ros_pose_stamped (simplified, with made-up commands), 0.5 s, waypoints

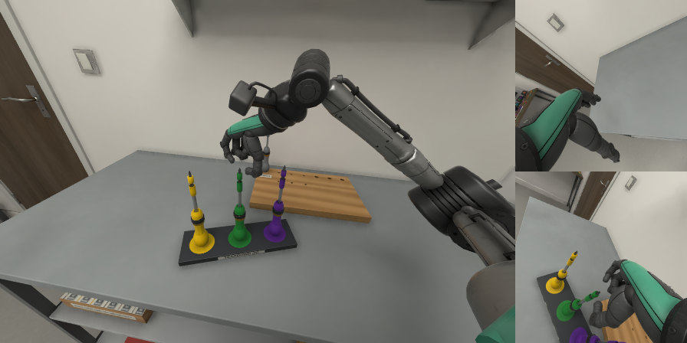R 472 -119 243, 5 6 -100, 90 42 7, 25, tips 16 19 107, 17 75 107, 7 44 74, -10 40 65, -21 39 59. L 507 329 287, 0 0 -100, -100 0 0, 96, tips 15 12 123, 21 -106 124, 4 -106 125, -13 -107 122, -28 -104 102. Base. Head -20 23. Camera 154 -32 436, 80 -32 -51, -35 -94 5
right_pose: {position: {x: 0.4718, y: -0.1189, z: 0.2427}, orientation: {x: 0.536, y: 0.843, z: 0.040, w: 0.007}}
right_gripper: {position: 0.0251}
right_thumb: {thumb_x: 0.0165, thumb_y: 0.0192, thumb_z: 0.1066}
right_index: {index_x: 0.0168, index_y: 0.0750, index_z: 0.1073}
right_middle: {middle_x: 0.0066, middle_y: 0.0435, middle_z: 0.0742}
right_ring: {ring_x: -0.0096, ring_y: 0.0400, ring_z: 0.0649}
right_little: {little_x: -0.0214, little_y: 0.0390, little_z: 0.0594}
left_pose: {position: {x: 0.5068, y: 0.3292, z: 0.2874}, orientation: {x: 0.707, y: -0.707, z: 0.000, w: 0.000}}
left_gripper: {position: 0.0960}
left_thumb: {thumb_x: 0.0151, thumb_y: 0.0120, thumb_z: 0.1231}
left_index: {index_x: 0.0211, index_y: -0.1057, index_z: 0.1242}
left_middle: {middle_x: 0.0040, middle_y: -0.1062, middle_z: 0.1253}
left_ring: {ring_x: -0.0125, ring_y: -0.1069, ring_z: 0.1215}
left_little: {little_x: -0.0281, little_y: -0.1044, little_z: 0.1022}
base: {forward: 0.0000, left: 0.0000, turn_left: 0.000}
head: {pan: -0.357, tilt: 0.401}

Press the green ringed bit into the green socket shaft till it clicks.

right_pose: {position: {x: 0.4496, y: -0.1761, z: 0.2783}, orientation: {x: 0.536, y: 0.844, z: 0.007, w: -0.001}}
right_gripper: {position: 0.0255}
right_thumb: {thumb_x: 0.0166, thumb_y: 0.0186, thumb_z: 0.1068}
right_index: {index_x: 0.0169, index_y: 0.0750, index_z: 0.1073}
right_middle: {middle_x: 0.0066, middle_y: 0.0436, middle_z: 0.0736}
right_ring: {ring_x: -0.0097, ring_y: 0.0404, ring_z: 0.0654}
right_little: {little_x: -0.0207, little_y: 0.0391, little_z: 0.0597}
left_pose: {position: {x: 0.5070, y: 0.3291, z: 0.2872}, orientation: {x: 0.707, y: -0.707, z: 0.000, w: 0.000}}
head: {pan: -0.345, tilt: 0.407}
